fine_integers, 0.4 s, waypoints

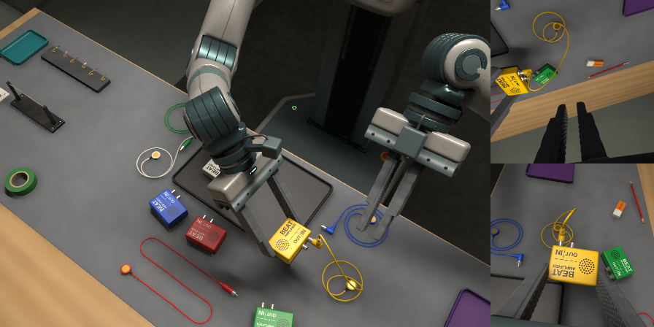R 658 168 114, 7 59 -81, 100 -6 5, 69. L 619 298 240, 70 6 -71, 6 99 14, 15. Camera 954 306 863, -43 -31 -85, -58 82 -1
65783,16810,11390,-19202,-18473,-6786,6899,61914,29757,24039,1424,23601,1419,1526

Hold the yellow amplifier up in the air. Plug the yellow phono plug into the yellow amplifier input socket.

58897,8009,8721,-19580,-19115,-5309,5899,61677,29759,24649,1413,23634,1440,1526
